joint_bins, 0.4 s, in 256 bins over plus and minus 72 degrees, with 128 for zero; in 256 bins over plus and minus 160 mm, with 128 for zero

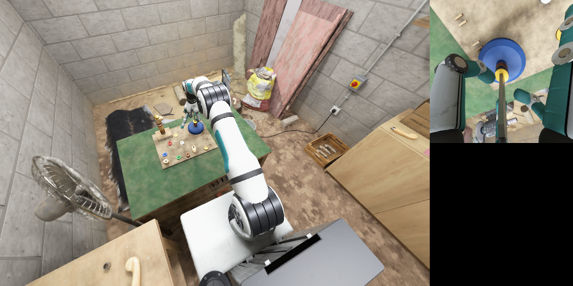R joints 4 63 57 0 59 -13, 765 -47 121, 1 -1 -100, 99 16 1, 40, tips 0 -28 132, 111 -36 131, 16 23 133, -16 23 132, -109 -36 132. Torso joints 778. Base. Camera 11 156 895, 53 -25 -81, -42 -91 0

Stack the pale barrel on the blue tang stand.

127 115 132 128 136 130 69 128 127 128 130 128 126 128 129 128 128 128 128 125 128 126 128 128 128 128
